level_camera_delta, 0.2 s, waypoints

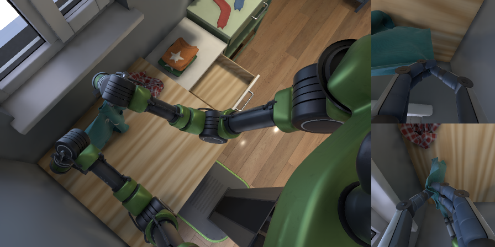R -260 793 331, -21 98 6, 68 19 -71, 0, tips 0 -5 146, 12 3 146, -12 6 148. L -422 895 120, -30 93 20, -53 1 -85, 0, tips 0 2 140, 12 -2 143, -12 -9 145. Base. Camera 1918, 3 96 28, 100 -3 0

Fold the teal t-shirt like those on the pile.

R520526481500500500500t500529482i500480489m500477487 L517523482499501498500t500487493i500510495m500516493 B500500500
